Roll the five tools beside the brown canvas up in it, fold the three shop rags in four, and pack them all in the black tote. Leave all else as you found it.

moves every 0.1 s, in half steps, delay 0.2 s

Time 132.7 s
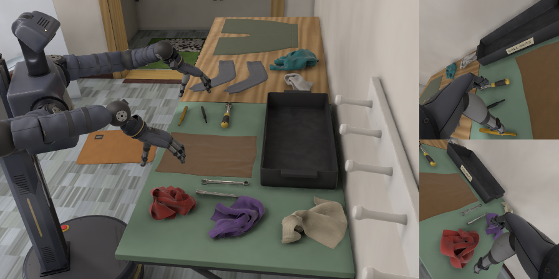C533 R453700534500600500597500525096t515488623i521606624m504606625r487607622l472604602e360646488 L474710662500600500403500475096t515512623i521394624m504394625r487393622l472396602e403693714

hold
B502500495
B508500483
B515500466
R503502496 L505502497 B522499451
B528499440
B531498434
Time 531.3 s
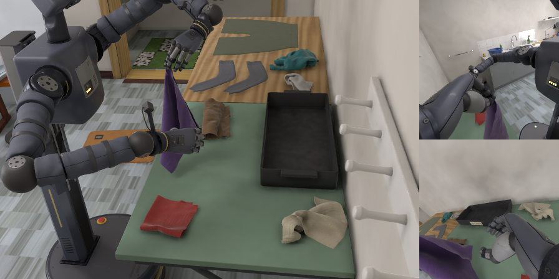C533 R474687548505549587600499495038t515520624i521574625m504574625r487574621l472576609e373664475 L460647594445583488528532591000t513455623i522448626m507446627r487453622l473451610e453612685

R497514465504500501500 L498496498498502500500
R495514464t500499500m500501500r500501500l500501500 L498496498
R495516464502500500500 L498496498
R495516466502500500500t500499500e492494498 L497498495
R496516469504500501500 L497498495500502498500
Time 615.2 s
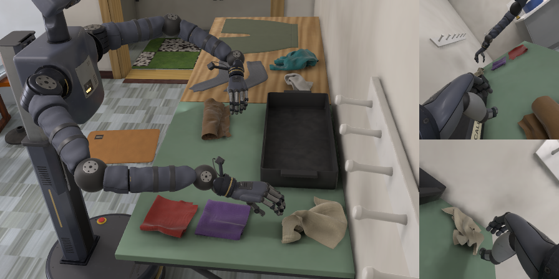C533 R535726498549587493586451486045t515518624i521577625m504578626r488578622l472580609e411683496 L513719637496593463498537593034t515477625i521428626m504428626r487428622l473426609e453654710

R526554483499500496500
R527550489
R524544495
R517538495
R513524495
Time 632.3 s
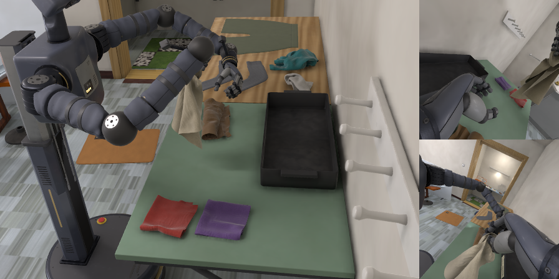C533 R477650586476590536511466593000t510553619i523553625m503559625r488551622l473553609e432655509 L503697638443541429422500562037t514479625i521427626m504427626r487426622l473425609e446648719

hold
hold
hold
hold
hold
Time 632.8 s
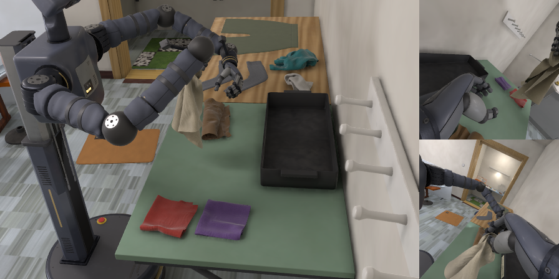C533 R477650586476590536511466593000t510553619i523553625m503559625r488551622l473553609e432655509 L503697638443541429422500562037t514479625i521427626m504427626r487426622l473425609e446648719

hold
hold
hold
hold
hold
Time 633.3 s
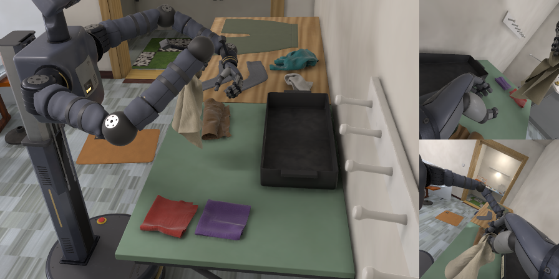C533 R477650586476590536511466593000t510553619i523553625m503559625r488551622l473553609e432655509 L503697638443541429422500562037t514479625i521427626m504427626r487426622l473425609e446648719

hold
hold
L490498488498496500500
L481496474498490502500i500501500r500501500
L471494461498486502500
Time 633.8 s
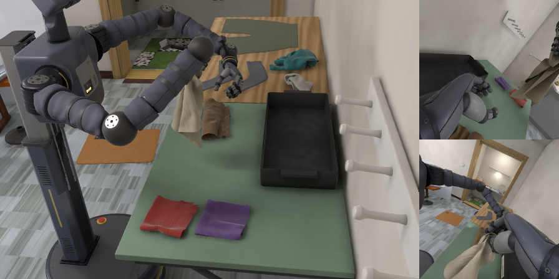C533 R477650586476590536511466593000t510553619i523553625m503559625r488551622l473553609e432655509 L503697638443541428421500562037t514479625i521427626m504427626r487426622l473425609e446648719

L465492454498482502500t501499500m500501500l500501500
L461492451498482502500i500501500
L463492451498482502500r500501500
L464494449496480501500
L464494449496480501500t500499500i500501500m500501500r500501500l500501500
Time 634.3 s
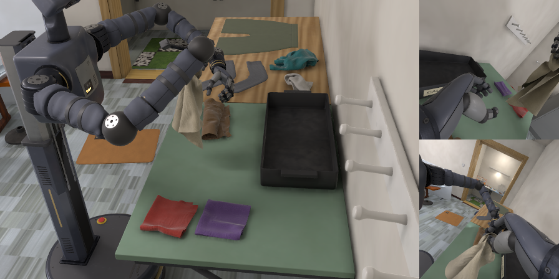C533 R477650586476590536511466593000t510553619i523553625m503559625r488551622l473553609e432655509 L495695626454538420413500550036t515478625i521428626m504428626r487427622l473425609e442647724

L463494451498482502500
L465494452498482502500t500498500i500502500r500501500
L467494452498482500500t500499500i500501500
L470494459498484500500
L476496468498488502500
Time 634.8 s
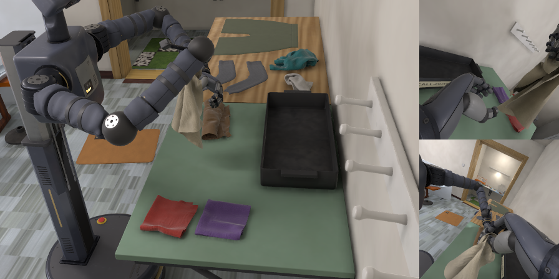C533 R477650586476590536511466593000t510553619i523553625m503559625r488551622l473553609e432655509 L485693611470536412405500532032t515477625i521430626m504429626r487429622l473426609e439653727

L483498476498490502500
R500500500 L491498486
hold
hold
hold
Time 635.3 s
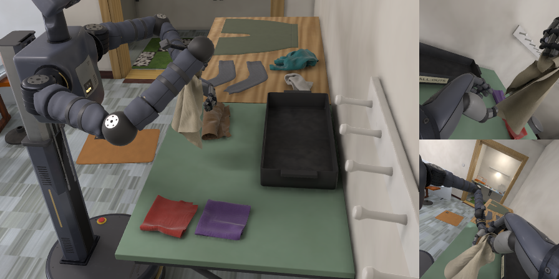C533 R477650586476590536511466593000t510553619i523553625m503559625r488551622l473553609e432655509 L481692606476534409403500525032t515477625i521430626m504429626r487429622l473426609e438660727

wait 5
L496502491t500499500m500501500r500501500l500501500
L494506480i500502500r500502500l500503500
L490510471t500494499i500504499m500502499
L491512467t500498500i500502500m500502500r500502500
L489514465t500495499i500503500m500502500
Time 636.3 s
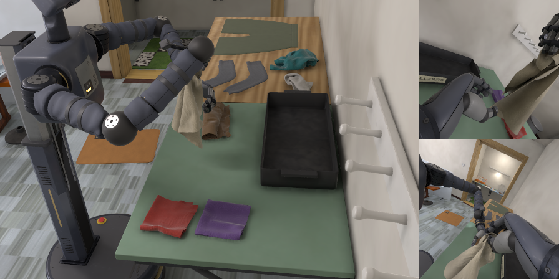C533 R477650586476590536511466593000t510553619i523553625m503559625r488551622l473553609e432655509 L481693603476534409403500526031t515476625i521431626m504430626r487430622l473428609e439661726

L492512470t500501500i500500501l500501500
L493510476i501500500m500501500r500501500
L495506483i500499500
L498502491
L498500498
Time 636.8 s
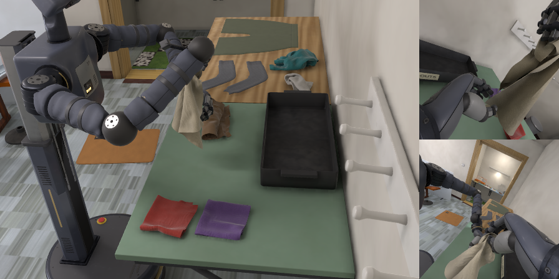C533 R477650586476590536511466593000t510553619i523553625m503559625r488551622l473553609e432655509 L478696595476534409403500526026t515473624i521433626m504432625r487432622l473430609e443668720

hold
hold
Lt500497500i500505500m500504500r500504500l500504500
Lt500496500i500506500m500505500r500505500
Lt500496500i500506500m500505500r500505500l500505500
Lt500496500i500506500m500505500r500505500l500505500
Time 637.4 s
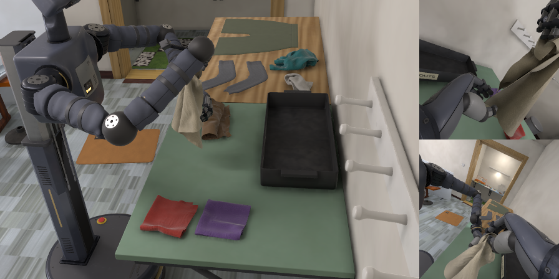C533 R477650586476590536511466593000t510553619i523553625m503559625r488551622l473553609e432655509 L478696594476534409403500526023t515472624i521435626m504435625r487434622l473432609e443669720

Li500506500m500505500r500505500l500504500
Lt500497501i500507500m500505500r500505500l500504500
Lt500496501i500507500m500505500r500506500l500504500
Lt499495500i500506499m500505500r500506500l500504500
Lt499493500i500508498m500505500r500506500l500505500
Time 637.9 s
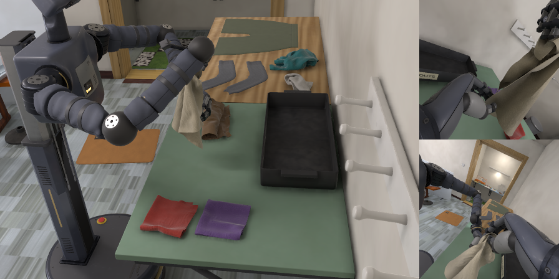C533 R477650586476590536511466593000t510553619i523553625m503559625r488551622l473553609e432655509 L478696594476534409403500526009t516467625i521445626m504443626r487442622l473439609e443669720

Lt500493500m500506500r500506500l500505500
Lt500493500m500506500r500506500l500505500
Lt500491499m500505500l500505500
Lt501489496i499505498m500502498l500506500
Lt503474489i498514494m501507496
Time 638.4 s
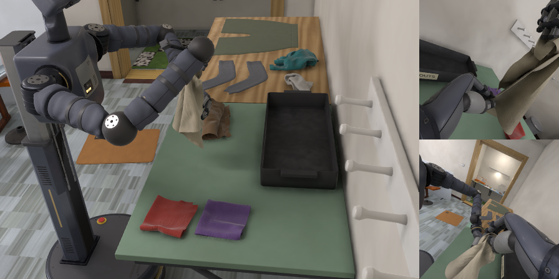C533 R477650586476590536511466593000t510553619i523553625m503559625r488551622l473553609e432655509 L478696594476534409403500526000t515462626i521450626m504450626r487452622l473446609e443669720

Lt505461480i497522490m501511494l500502500
Lt506457476i498524488m501512493
hold
Lt506459477
hold
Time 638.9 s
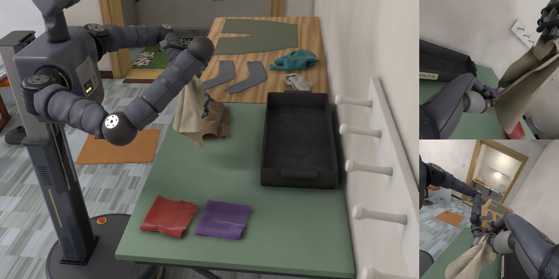C533 R477650586476590536511466593000t510553619i523553625m503559625r488551622l473553609e432655509 L478696594476534409403500526000t514458625i521450625m503452625r487453622l473451609e443669720

hold
hold
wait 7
R497500487500506500500 L501486506502500498500
R495502474500514502500 L503472513503500496500
R492502461497520504500 L505460517505498495500
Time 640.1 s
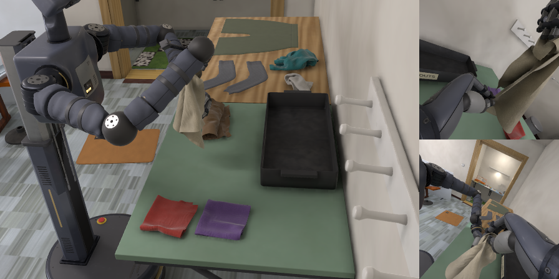C533 R477650586476590536511466593000t510553619i523553625m503559625r488551622l473553609e432655509 L478696594476534409403500526000t514458625i521450625m503452625r487453622l473451609e443669720

R491504453497522505500 L504454519507498495500
R492508451497524505500 L502450521509500494500
R492514451496526507500 L502450519510502492500
R492520451496526509500 L503450515512502490500
R492528451496526509500 L503452513514502491500
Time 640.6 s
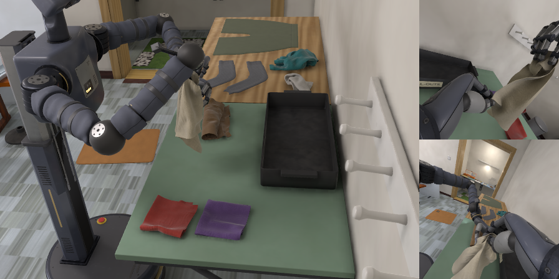C533 R476651574480590538531469590000t510553619i523554625m503559625r488551622l473553609e422657497 L479685600479541411403504525000t514458625i521450625m503452625r487453622l473451609e442652724

R493534458496524511500 L502454511514504491500
R493538464496526511500 L499454504515504489500e490406488
R496546472498526512500 L498452498517504489500e490404478
R497552477498526512500 L497452493519502488500e485402472
R497554483498528512500e458508475 L497454493519502488500e482404468
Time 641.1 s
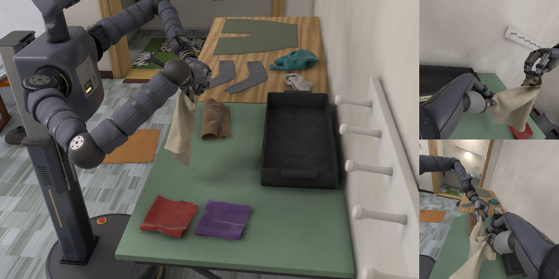C533 R474659564481590539552476582000t510552619i523554625m503559625r488551622l473553609e412660490 L480674602481553417404509528000t514458625i521450626m503452625r487453622l473451609e441633723

R497548487500528510500e460506477 L497458493519502488500e475404462
R497538493505526513500e467506483 L497460493521500486500e467396452
R500528500511526515500 L497464495528498485500e457390440
R501522504513528515500 L497466495530496486500m502510495e449392434
R501520504515528515500 L497468495530496484500e442402426
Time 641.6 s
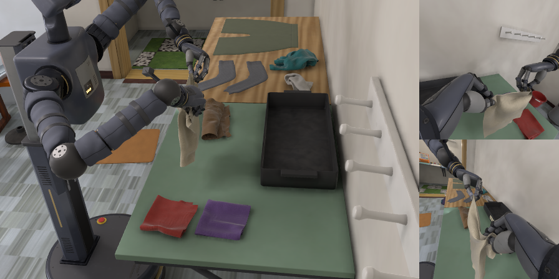C533 R473672560481587545574483565000t511552619i523554625m503559625r488551622l473553609e402662484 L479663601486568428406514532000t514457625i521450626m503452625r487453622l473451609e435607713

R502516511515526515500 L497470495530496484500e435410421
R501514515515526515500 L498472498530496486500e435422421
R502510519513524515500 L498476498527498487500m500511494e446444435
R502508519512522513500 L498482498523498487500e462466455
R502504519510518510500 L498488498519498490500e481484475
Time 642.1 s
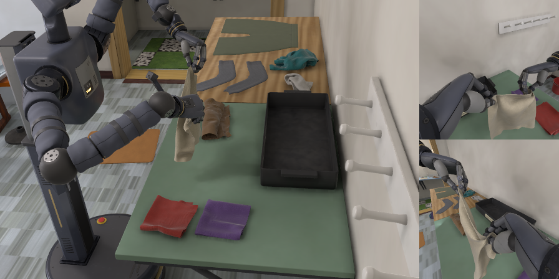C533 R474676563482577561590487543000t510552619i523554625m503559625r488551622l473553609e396664481 L479655601499586450407518533000t515457625i521449626m505452625r487453622l473451609e419582694

R503502515509514508500 L498492500514498493500e492494488
R502500511 L498496500509498498500m502509495
R499500504502502502500
R500500500
Lm500510494
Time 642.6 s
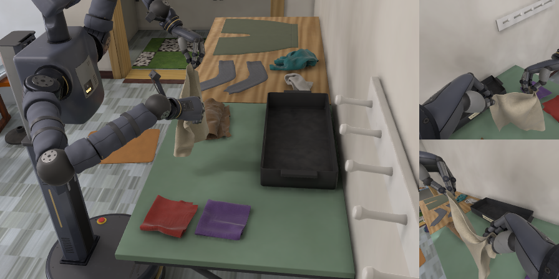C533 R474677567485570570596492528000t510553619i523554625m503559625r488551622l473553609e395664481 L479652601507593464408520534000t515456624i521449626m503453625r487453622l473451609e414577687

hold
hold
Lt505462478
hold
hold
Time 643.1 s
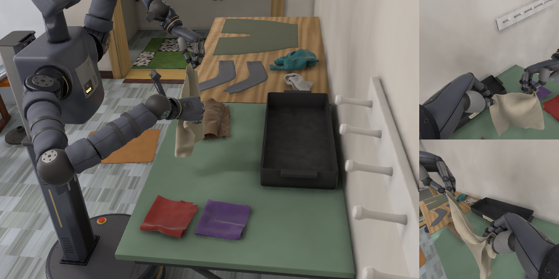C533 R475677567485570570596493528000t510553619i523554625m503559625r488551622l473553609e395664481 L479652601507593464408520534000t515456624i522449626m506452625r487453622l473451609e414577687

hold
hold
hold
hold
hold
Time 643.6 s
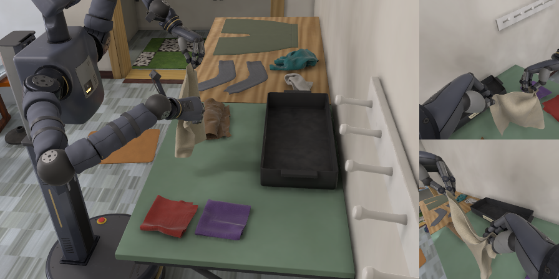C533 R475677567485570570596493528000t510553619i523554625m503559625r488551622l473553609e395664481 L479652601507593464408520534000t515456624i522449626m506452625r487453622l473451609e414577687

hold
hold
hold
hold
hold
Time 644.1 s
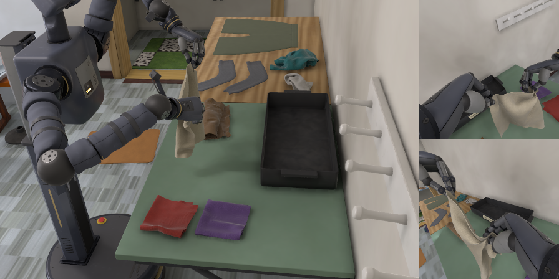C533 R475677567485570570596493528000t510553619i523554625m503559625r488551622l473553609e395664481 L479652601507593464408520534000t515456624i522449626m506452625r487453622l473451609e414577687

hold
hold
hold
hold
hold
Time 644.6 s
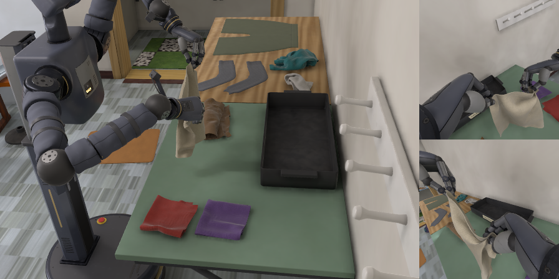C533 R475677567485570570596493528000t510553619i523554625m503559625r488551622l473553609e395664481 L479652601507593464408520534000t515456624i522449626m506452625r487453622l473451609e414577687

hold
hold
hold
hold
hold
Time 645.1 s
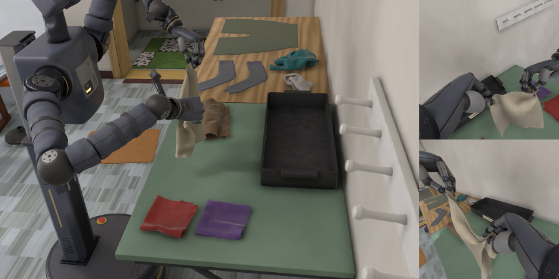C533 R475677567485570570596493528000t510553619i523554625m503559625r488551622l473553609e395664481 L479652601507593464408520534000t515456624i522449626m506452625r487453622l473451609e414577687

hold
hold
hold
hold
hold
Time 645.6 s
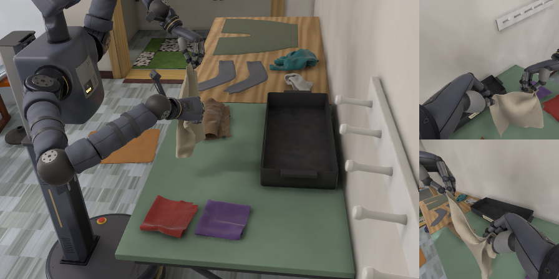C533 R475677567485570570596493528000t510553619i523554625m503559625r488551622l473553609e395664481 L479652601507593464408520534000t515456624i522449626m506452625r487453622l473451609e414577687

R500502500t509521488i497483492 L502498498503502496500e504502503
R500502500500502502500t507509496i497490496m501493497r500503500l499503500 L503494496507502495500e508504502
R498504498501504504500t506486503i499505499m501503499r500511500l500508500 L505492495513500495500
R499504496504506503500t507482505i501505500m502500499r500508500l501506500 L505490495516500493500e508502493
R497504493505506503500t508470506i500515501m501508499r500512500l501509500 L504492493516502493500e511504496
R498502489505506503500t506480504i500509501m501504500r500504500l500506500 L502492492516502493500e510504492
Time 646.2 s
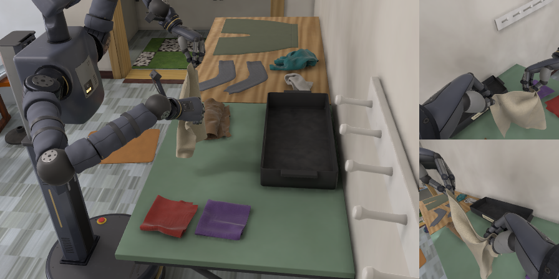C533 R474678567485569570596494526000t509548619i521556624m503562626r488558622l473558609e394664480 L480651601510595471409521536000t515456624i522449626m506452625r487453622l473451609e415577686

R497502485505506503500t501486501i500511500m500510500r500510500l500511500 L502492492516504493500e508502489
R494502478507508504500t499498500i500502500m500503500r500505500l499507500 L502492492516504493500e508502489
R495502474507508504500t498493499i500509500m500510500r500511500l500511500 L502494492516504493500e509502488
R494502470507508504500t499493500i500508500m500508500r500509500l499510500 L502494492516504493500e509502488
R496502471509510504500 L502494492514502493500e508502489
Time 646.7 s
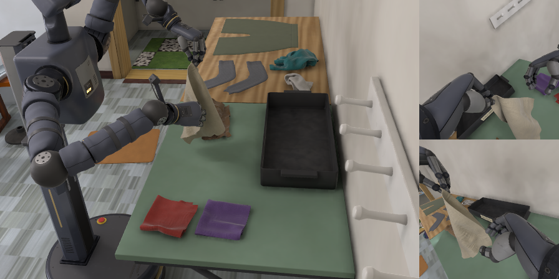C533 R474679564487565575598496520032t516522625i521570625m504570625r488569622l473570609e390664479 L481649599515597483411521541000t515456624i522449626m506452625r487453622l473451609e417578684

R496506472510510502500t500498500i500502500m500502500 L501494494512502492500e508502489
R496508472508508502500 L503496495512504492500
R496512471508508502500 L503496495512504492500e508502489
R496514469510510502500l500499500 L501496494512502492500e512504490
R496516469510510502500t500502500r500499500 L502496492511502494500
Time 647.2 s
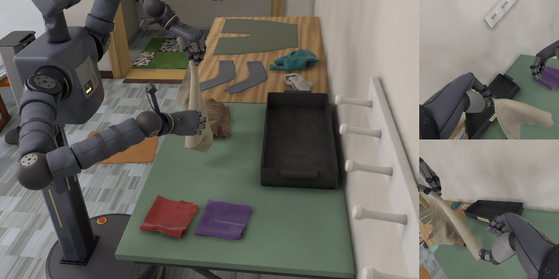C533 R473680556492559580599497512046t515516624i521577625m504578625r488578622l472580610e382664477 L482648598522597495414521546000t515456624i522449626m506452625r487453622l473451609e419578681

R498520469510510502500t500501500i500499500m500499500 L502496492511502494500e509504488
R499522467508510502500i500499500m500501500 L501496494512502492500e510506490
R499524467508510502500t500504500i500497500m500499500r500499500 L501496494512502492500
R499524465510510502500t499500500i501500500m500501500l500499500 L501496494511502494500e511502488
R497524467510508502500t500504500i500498500m500498500 L501498494511502494500
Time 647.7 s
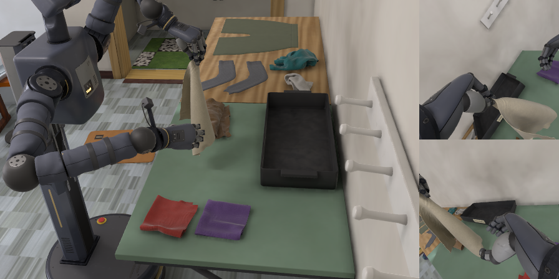C533 R472684548499552586600498503044t515518624i521577625m504577625r488577622l472579609e375663475 L483647597528596505416522550000t515456625i522449626m506452625r487453622l473451609e422580679

R498524469506508501500t500499500i500501500 L501498494509502494500e511506494
R499520475506506501500i499500500 L501498496507502495500
R500514482504504501500t500498500 L500498498505502497500e512508501
R500508492 Le510506500
R500504498500502500500i501500500
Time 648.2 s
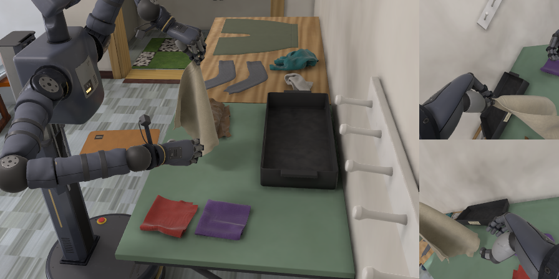C533 R472690539505545589600500495041t515519624i521576625m504576625r488577622l472578609e369663475 L483646595533593513418521553000t515456625i522449626m506452625r487453622l473451609e424580676

hold
hold
hold
hold
R500498502
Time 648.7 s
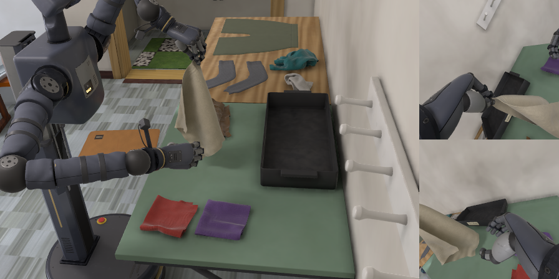C533 R473691538506544589600500493042t515518624i521576625m504576625r488577622l472578609e369663475 L483646595534593514419521554000t515456625i522449626m506452625r487453622l473451609e426581676

hold
hold
hold
hold
hold
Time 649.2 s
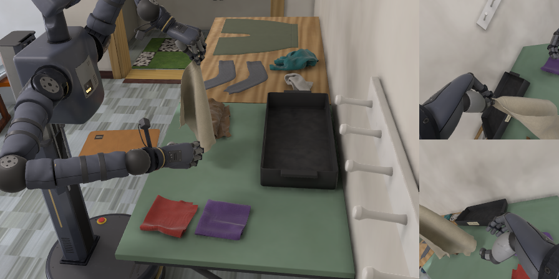C533 R472691538506544589600500493042t515518624i521576625m504576625r488577622l472578609e369663475 L483646595534593514419521554000t515456625i522449626m506452625r487453622l473451609e426581676

hold
hold
hold
hold
hold
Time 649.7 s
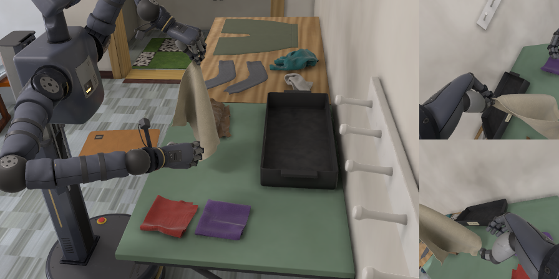C533 R472691538506544589600500493042t515518624i521576625m504576625r488577622l472578609e369663475 L483646595534593514419521554000t515456625i522449626m506452625r487453622l473451609e426581676

hold
hold
hold
hold
hold
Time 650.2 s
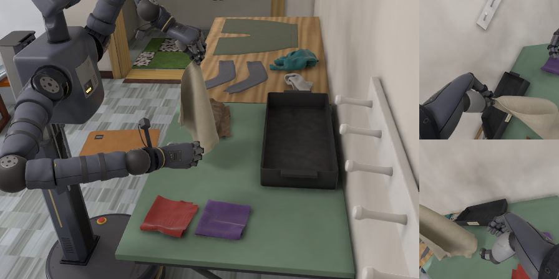C533 R472691538506544589600500493042t515518624i521576625m504576625r488577622l472578609e369663475 L483646595534593514419521554000t515456625i522449626m506452625r487453622l473451609e426581676

hold
hold
hold
hold
hold
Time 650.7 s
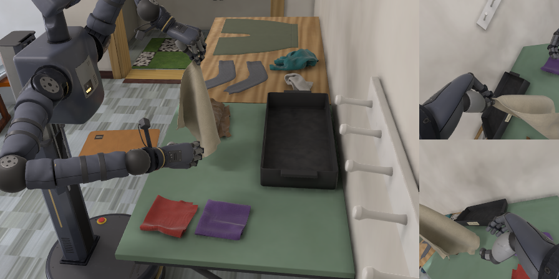C533 R472691538506544589600500493042t515518624i521576625m504576625r488577622l472578609e369663475 L483646595534593514419521554000t515456625i522449626m506452625r487453622l473451609e426581676

hold
hold
hold
hold
hold
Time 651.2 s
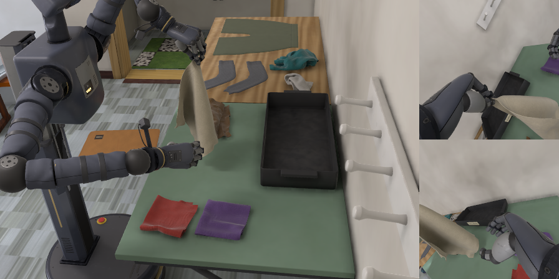C533 R472691538506544589600500493042t515518624i521576625m504576625r488577622l472578609e369663475 L483646595534593514419521554000t515456625i522449626m506452625r487453622l473451609e426581676

hold
hold
hold
hold
hold
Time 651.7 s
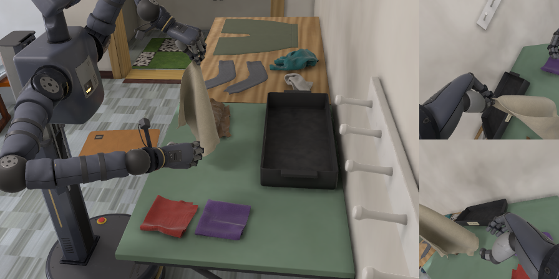C533 R472691538506544589600500493042t515518624i521576625m504576625r488577622l472578609e369663475 L483646595534593514419521554000t515456625i522449626m506452625r487453622l473451609e426581676

hold
hold
hold
hold
hold
